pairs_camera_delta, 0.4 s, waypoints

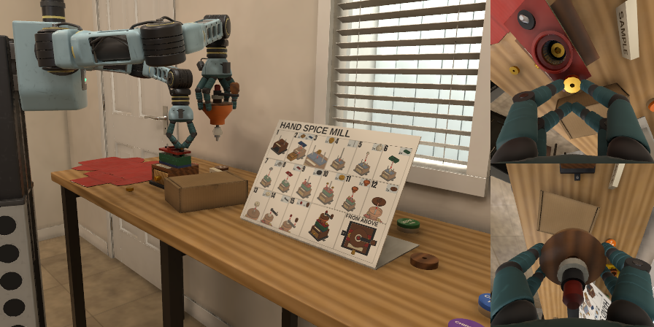R -82 -172 1281, -1 98 21, 74 -14 66, 76, tips 19 -45 131, 19 47 131, -19 47 131, -19 -45 131. L -215 -62 1471, 0 99 13, 99 -2 12, 18, tips 18 17 131, 19 -17 130, -19 -6 127, -19 6 126. Base. Camera 406, 1 -98 -21

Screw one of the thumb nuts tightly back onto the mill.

R: position x=+0 y=-1 z=+0 rotation rx=+0.0 ry=+0.0 rz=-0.1 grip=-15 thumb thumb_x=-1 thumb_y=+28 thumb_z=-3 index index_x=+6 index_y=-43 index_z=-9 middle middle_x=+6 middle_y=-42 middle_z=-9 ring ring_x=+4 ring_y=+40 ring_z=-9 | L: position x=-18 y=-2 z=+9 rotation rx=-0.3 ry=+65.2 rz=+14.2 grip=-15 thumb thumb_x=+0 thumb_y=-12 thumb_z=-5 index index_x=+0 index_y=+19 index_z=-8 middle middle_x=+0 middle_y=+6 middle_z=-3 ring ring_x=+0 ring_y=-7 ring_z=-3 | base forward=+0 left=+0 turn_left=+0.0
